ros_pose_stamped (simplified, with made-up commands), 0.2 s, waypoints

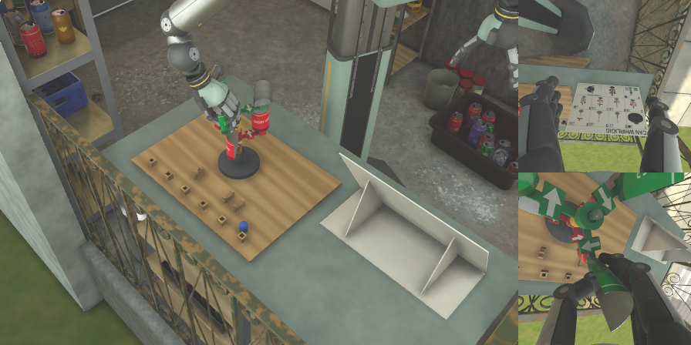R 227 -623 259, 24 39 -89, 57 69 45, 0, tips 0 -2 140, 23 1 145, 0 11 149, -23 4 146. L 482 -48 448, 0 0 -100, 93 37 0, 126, tips 0 76 145, 23 -74 147, 0 -74 147, -23 -74 147. Camera 1229 -951 1232, -62 25 -75, 38 92 0
right_pose: {position: {x: 0.2267, y: -0.6225, z: 0.2586}, orientation: {x: 0.323, y: 0.917, z: 0.230, w: 0.048}}
right_gripper: {position: 0.0000}
right_thumb: {thumb_x: 0.0000, thumb_y: -0.0023, thumb_z: 0.1400}
right_index: {index_x: 0.0230, index_y: 0.0009, index_z: 0.1453}
right_middle: {middle_x: 0.0000, middle_y: 0.0114, middle_z: 0.1494}
right_ring: {ring_x: -0.0230, ring_y: 0.0042, ring_z: 0.1455}
left_pose: {position: {x: 0.4818, y: -0.0480, z: 0.4481}, orientation: {x: -0.559, y: -0.829, z: -0.001, w: 0.001}}
left_gripper: {position: 0.1261}
left_thumb: {thumb_x: 0.0000, thumb_y: 0.0758, thumb_z: 0.1449}
left_index: {index_x: 0.0230, index_y: -0.0741, index_z: 0.1465}
left_middle: {middle_x: 0.0000, middle_y: -0.0741, middle_z: 0.1465}
left_ring: {ring_x: -0.0230, ring_y: -0.0741, ring_z: 0.1465}

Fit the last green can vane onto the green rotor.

right_pose: {position: {x: 0.2264, y: -0.6221, z: 0.2624}, orientation: {x: 0.324, y: 0.916, z: 0.232, w: 0.047}}
right_thumb: {thumb_x: 0.0000, thumb_y: -0.0030, thumb_z: 0.1397}
right_index: {index_x: 0.0230, index_y: 0.0018, index_z: 0.1452}
right_middle: {middle_x: 0.0000, middle_y: 0.0118, middle_z: 0.1490}
right_ring: {ring_x: -0.0230, ring_y: 0.0045, ring_z: 0.1451}
left_pose: {position: {x: 0.4818, y: -0.0478, z: 0.4479}, orientation: {x: -0.559, y: -0.829, z: -0.001, w: 0.001}}
